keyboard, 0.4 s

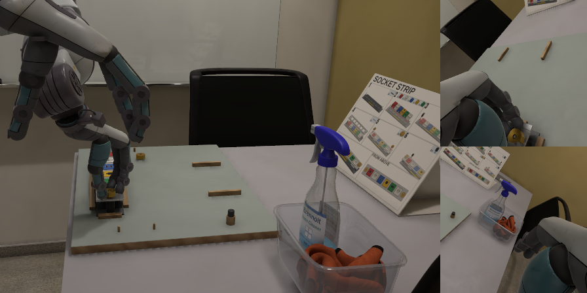R -173 175 598, 0 100 0, 97 0 24, 119, tips 21 -14 152, 30 130 154, 6 130 155. L -214 408 950, 1 100 0, -45 1 -89, 20, tips 21 -36 153, 34 -76 155, 9 -76 155. Base. Camera 487, 1 31 95, 100 -5 0

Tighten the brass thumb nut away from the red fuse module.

L> a1 f1 e16 x20 thumb 2 -17 -4 index -1 5 -2 middle -1 5 -2
